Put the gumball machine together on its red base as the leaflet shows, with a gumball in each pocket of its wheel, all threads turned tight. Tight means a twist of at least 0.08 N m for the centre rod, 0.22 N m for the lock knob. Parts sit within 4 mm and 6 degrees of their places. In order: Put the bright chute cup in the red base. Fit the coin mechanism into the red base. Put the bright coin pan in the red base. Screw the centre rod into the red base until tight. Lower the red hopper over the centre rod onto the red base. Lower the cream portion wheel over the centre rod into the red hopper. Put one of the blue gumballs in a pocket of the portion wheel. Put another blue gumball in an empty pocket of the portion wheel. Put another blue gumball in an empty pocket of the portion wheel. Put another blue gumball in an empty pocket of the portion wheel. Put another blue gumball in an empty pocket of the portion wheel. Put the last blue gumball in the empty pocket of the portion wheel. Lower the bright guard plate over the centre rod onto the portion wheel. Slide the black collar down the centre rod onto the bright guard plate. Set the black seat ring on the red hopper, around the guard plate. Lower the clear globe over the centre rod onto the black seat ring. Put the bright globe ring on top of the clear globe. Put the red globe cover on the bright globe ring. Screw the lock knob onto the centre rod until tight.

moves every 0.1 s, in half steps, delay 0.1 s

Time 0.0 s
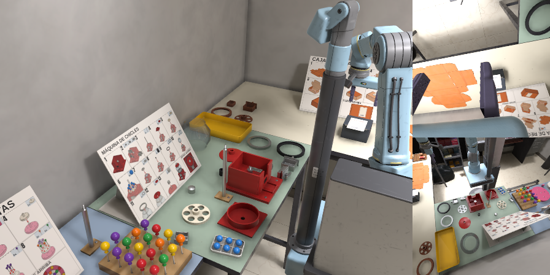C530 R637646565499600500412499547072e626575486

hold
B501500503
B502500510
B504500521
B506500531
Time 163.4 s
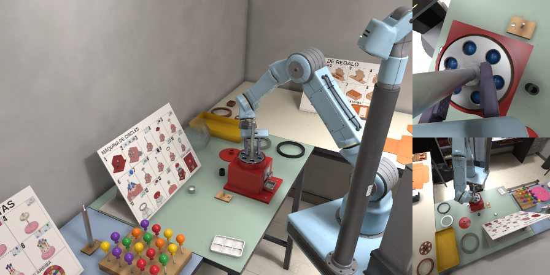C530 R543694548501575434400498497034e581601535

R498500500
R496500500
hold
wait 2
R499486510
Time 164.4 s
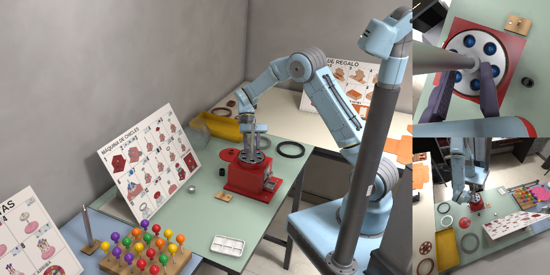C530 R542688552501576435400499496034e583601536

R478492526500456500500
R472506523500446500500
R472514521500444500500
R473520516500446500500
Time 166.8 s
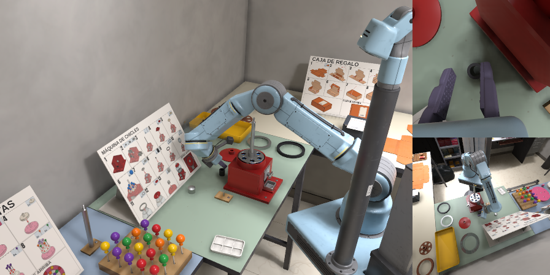C530 R522717562555577533552500414034e554626529

R500504500
R500516500
R502528500
R502534502
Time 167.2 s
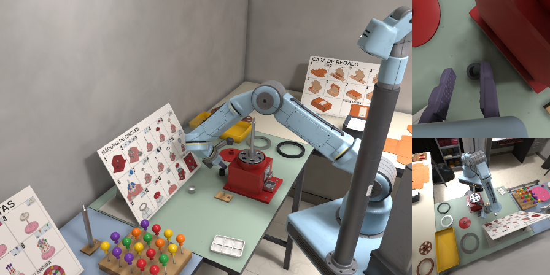C530 R522718562555577533552500414034e554627529

R502534502
R500526502
R498514502
R498506502
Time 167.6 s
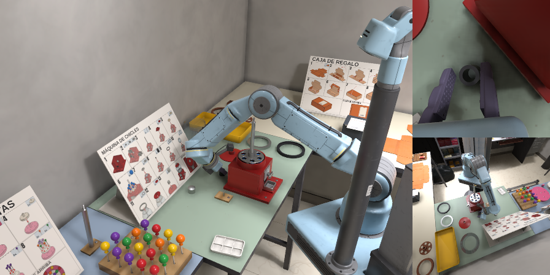C530 R522725562555577533552500414034e552631530

hold
hold
R500500500502500500466
hold
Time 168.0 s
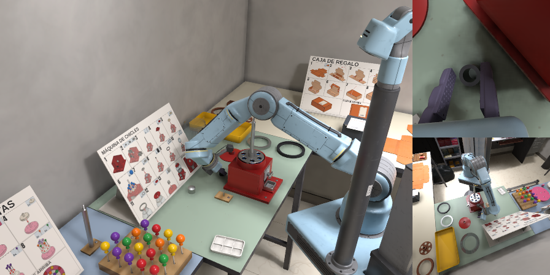C530 R522726563555577533552500414034e552632530

hold
hold
hold
hold
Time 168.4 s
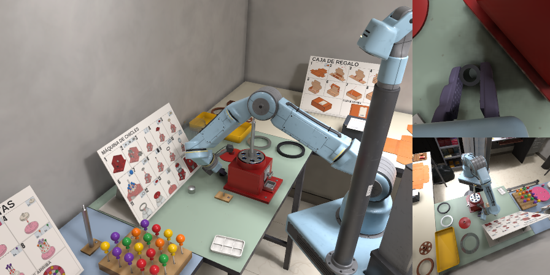C530 R522726563555577534552500414023e551632530

hold
hold
R500488500
R500476500
R500472500
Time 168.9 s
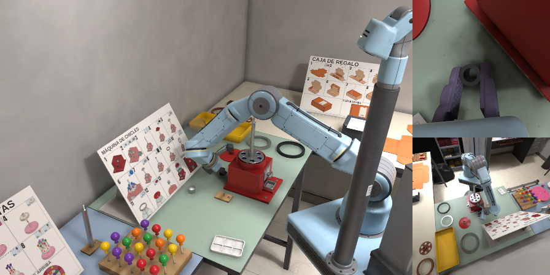C530 R522724563555577534552501414023e552632530

R500474500
R500484500
hold
R500500500
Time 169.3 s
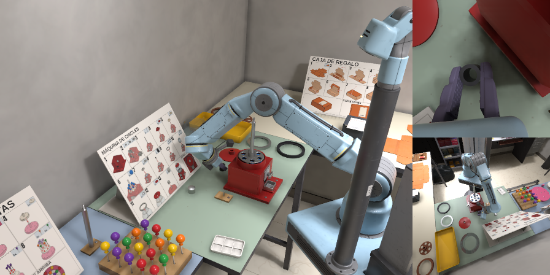C530 R522720563555577534552501414023e553628529

hold
R500496498
R502480498
R504460498500502500500
R506434497500506500500
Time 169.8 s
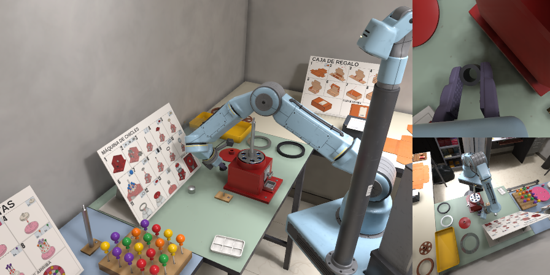C530 R522718562555577534552500414023e554627529

R508414495500508500500
R509398493500508500500
R509390493500508498500
R509386493500510498500
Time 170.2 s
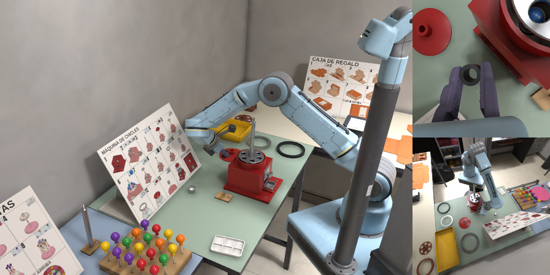C530 R524700561556577531547501412023e559616525

R511386493500510500500
R512386495500510500500
R512386495500508498500
R515386491500508498500
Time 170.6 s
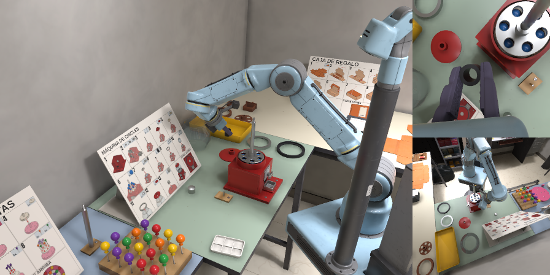C530 R526675560558577527541501409023e566605519

R521390486500510500500
R536402479500510500500
R552420469500508498500
R569462460500508498500
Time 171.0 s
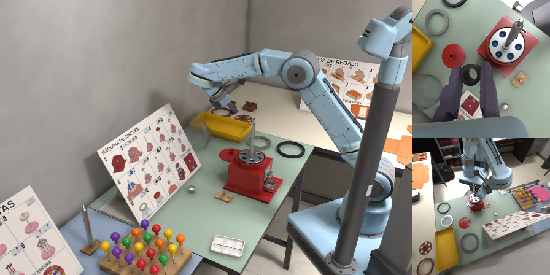C530 R532651557560577522534501406023e574596513

R573504458500508498500
R559522467498506500500
R538522477498504500500
R519514488500502500500
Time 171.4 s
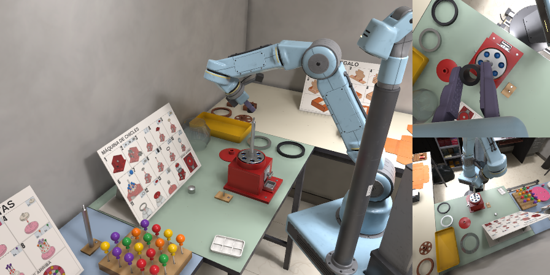C530 R546648548561577519530500404023e586586508

R506504495
hold
hold
R498510500
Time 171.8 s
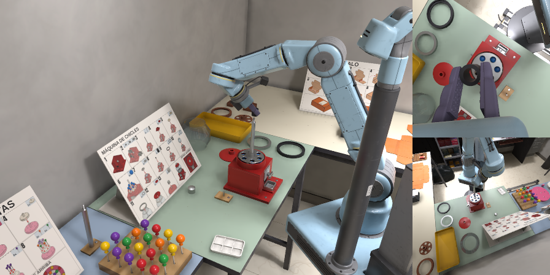C530 R549650547562577519529500404023e588585507

R498522502
R498528502e493506515
R500530500
R500530500
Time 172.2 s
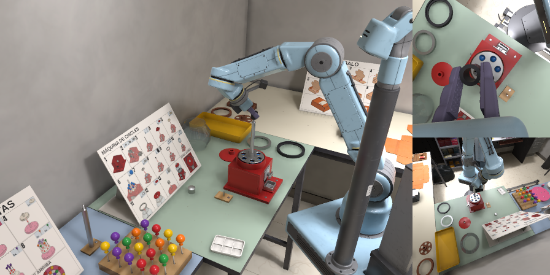C530 R548654547562576518529500404023e587586509

R498532500
R500544500
R500556502
R500568500
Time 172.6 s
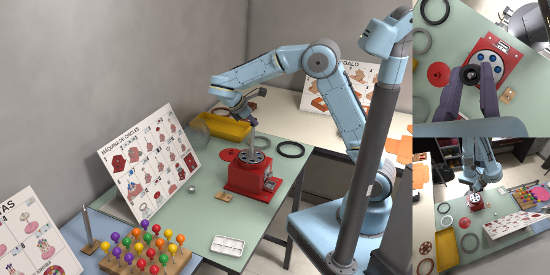C530 R548661547562576518529500404023e585588511

R500582500
R500582500
R500572500
R500552500
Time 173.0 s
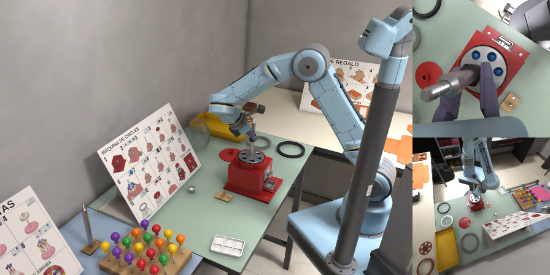C530 R548678547562576519529500404023e579593515

R500534500
R500524500
R500520500
R500512500
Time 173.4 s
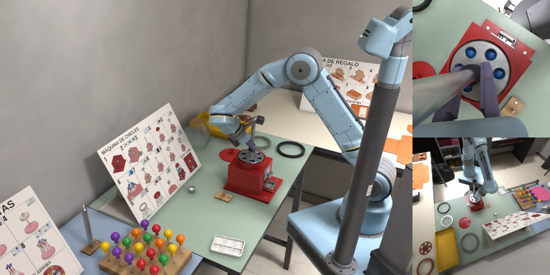C530 R548687547562577519529500404023e575596517

hold
hold
R500500500500500500510
R500500500500500500509
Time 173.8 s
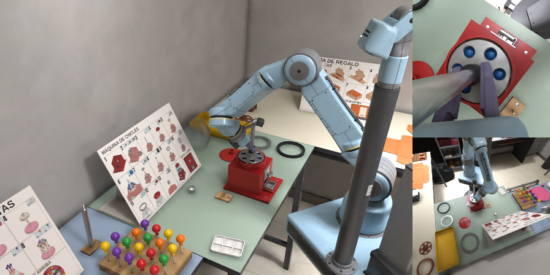C530 R548688547562577519529500404023e575597517

hold
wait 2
R500500498
hold
R502500498
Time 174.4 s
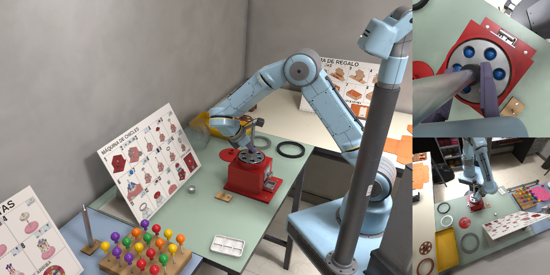C530 R548688546562577519529500404032e575597517

hold
R500500500
hold
R494492499
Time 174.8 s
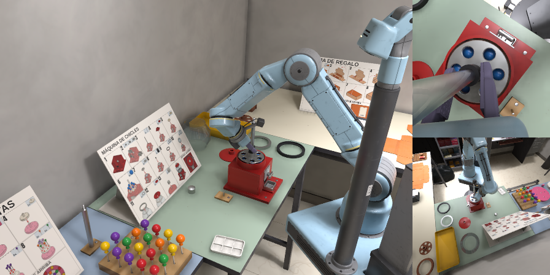C530 R548688546561577519529500404032e575596517

R483478493
R465466493500504500484
R446458497500510500500
R435468518500522500500
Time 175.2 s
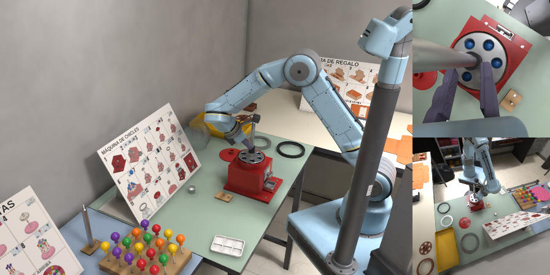C530 R543683545562577517526500404026e574596516

R436484548500538500500
R460506572498548498500
R511526583498552500500
R556538585500554500500
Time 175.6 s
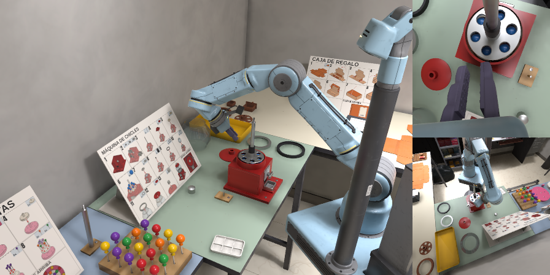C530 R532681556564577498497499400016e565607522

R575546582500554500500
R579554575500554500500
R581554571500554500500
R580554569500554500500
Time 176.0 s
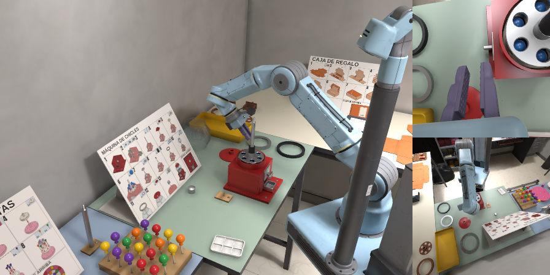C530 R548691574558576472457499410016e570613538

R578556569500554500500
R578556569500554500500
R578556569502554500500
R574554568502552500500
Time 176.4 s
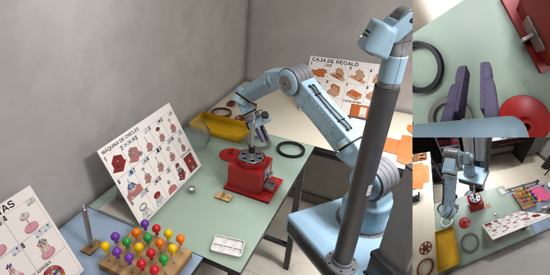C530 R566704589542576450424499435016e580621554

R572550566500550500500
R561544557500542500500
R548534542500532500500
R529522528500522500500
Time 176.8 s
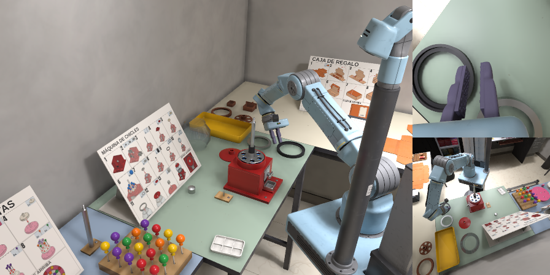C530 R580714603522576439406500465016e591631568

R513510513
hold
hold
hold
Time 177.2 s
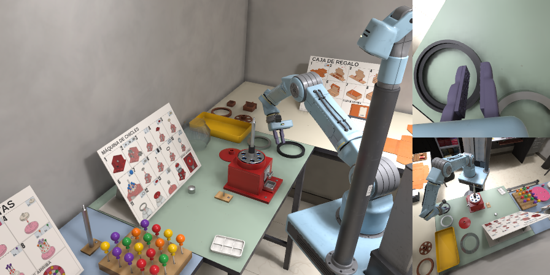C530 R583716605518576438404499472016e594635571

R500516500
R500530502
R500536502
R500532500
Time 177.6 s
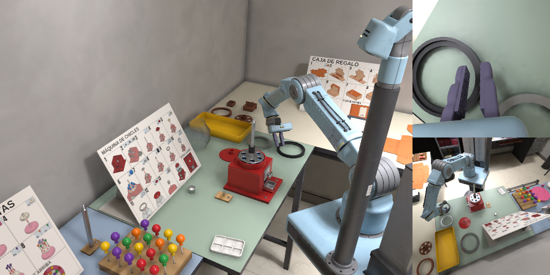C530 R583720605518576438404499472016e594637572

R502524500
R504514502
R504508502
hold
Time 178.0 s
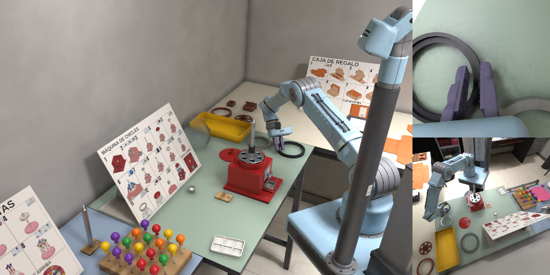C530 R583725606518576438404499472016e594640573

hold
R500500500500500500484
hold
hold
hold
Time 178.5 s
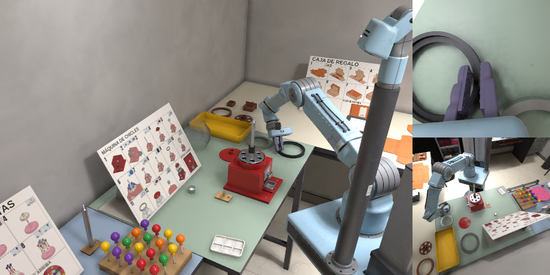C530 R583725606518576438404499472011e594641573

hold
hold
hold
hold
R498488500
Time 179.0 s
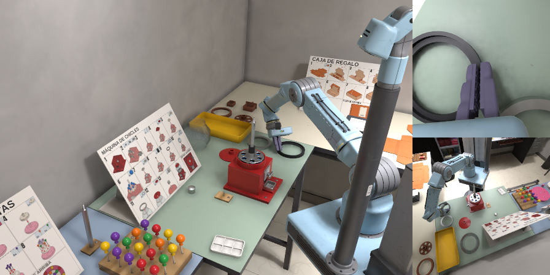C530 R583725606518576438404499472003e594641573

R498476500
R500470498
R500474500
R500484500
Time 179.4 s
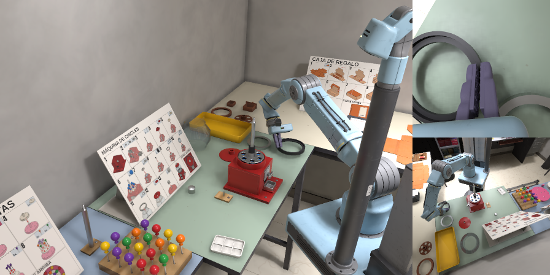C530 R583720606518576438404499472003e594638572

R500494500500500500500
hold
hold
R498480496500508500500
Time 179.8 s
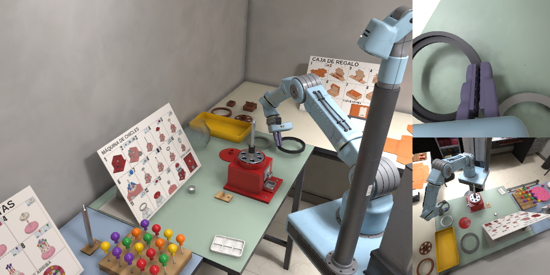C530 R583719606518576438404499472003e595637572

R493456493500518500500
R489426489500528500500
R483404487500538500500
R480386484500544500500
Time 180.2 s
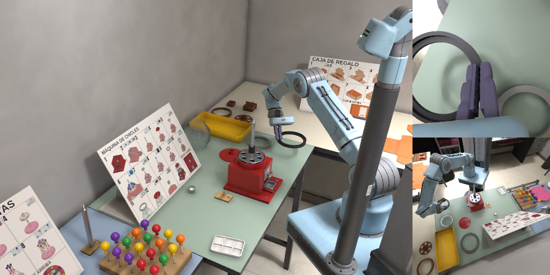C530 R581707604507576436401499488003e596630570

R480380484500546500500
R479378484500548500500
R479380484498546500500
R478380482498546500500
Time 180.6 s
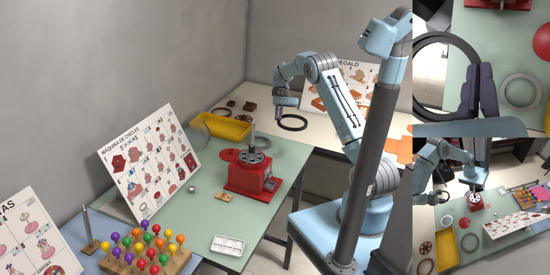C530 R577680600484577438403499524003e601612560

R476382480498546500500
R470382475500548500500
R461390467500548500500e497440422
R449408450500546500500
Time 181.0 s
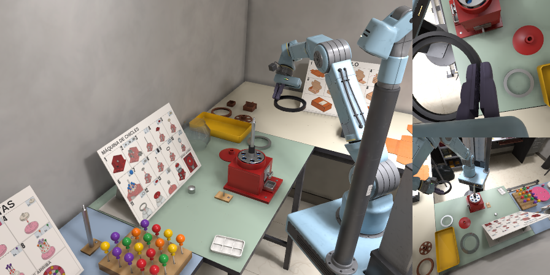C530 R571654595463576447418500557003e605598547

R436430435500546500500
R425464422500546500500
R416494417500548500500
R416512415500548500500
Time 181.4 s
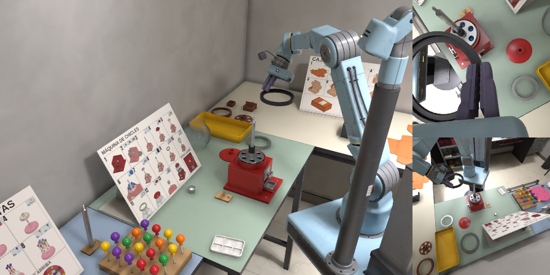C530 R556642579447576463443500582003e603585525

R423524418500544500500
R445546441500534500500
R467570465500522500500
R487582485500510500500
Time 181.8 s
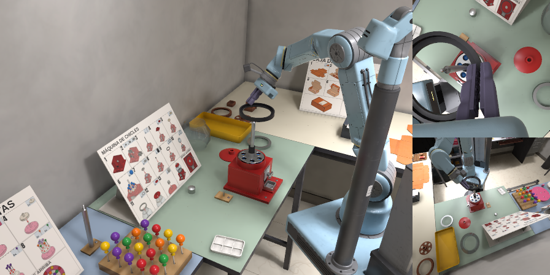C530 R541650564438576480469500595003e604579508

R496588496
R500590500
R500590502
R502588500
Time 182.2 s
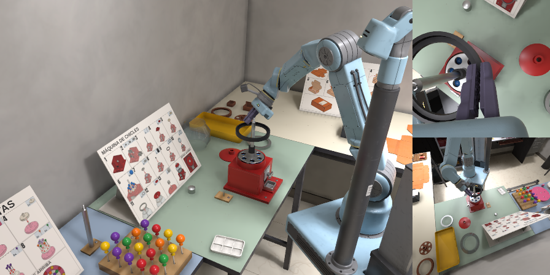C530 R540669563437576481472500596003e597582511

R500586500e455532532
R502570500
R500550498
R502528500
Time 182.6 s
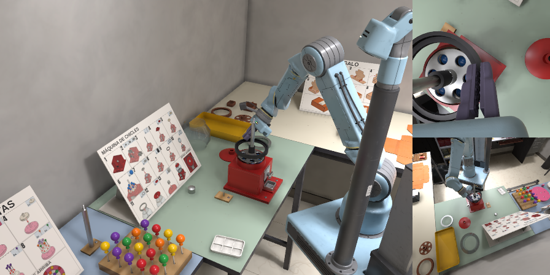C530 R540686563437576481472500596003e588589518

hold
hold
hold
R500506500498500498500
R500514500
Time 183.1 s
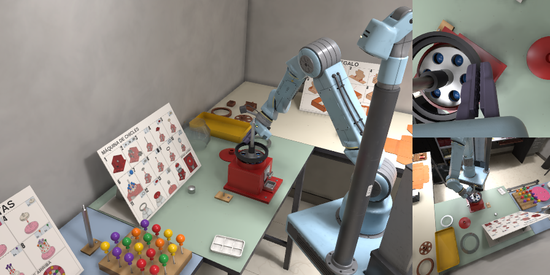C530 R540689563437576481472500596003e587590520

R498520500
R500518500
R500516500
R500512500
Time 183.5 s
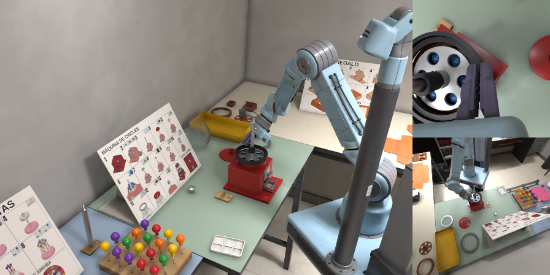C530 R540692563438576481472501596003e585592522

R500508500
hold
hold
R500500500500500498510
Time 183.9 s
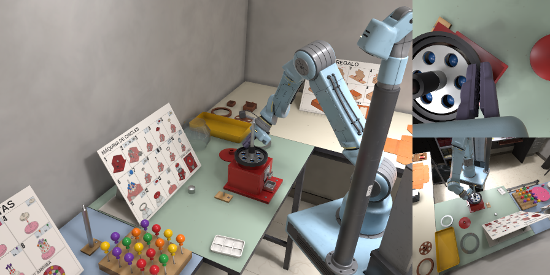C530 R540694563438576481472501596003e584593523

R500500500500500498508
R500502500500500500500
hold
R500500502
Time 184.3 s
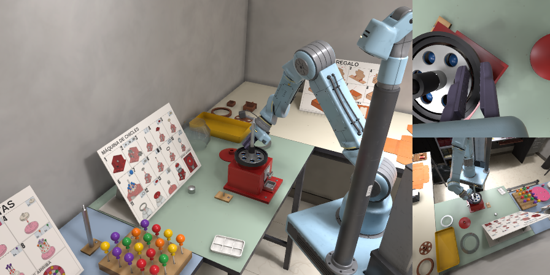C530 R540694563438576481472501596016e584593523

R498498504
hold
hold
hold
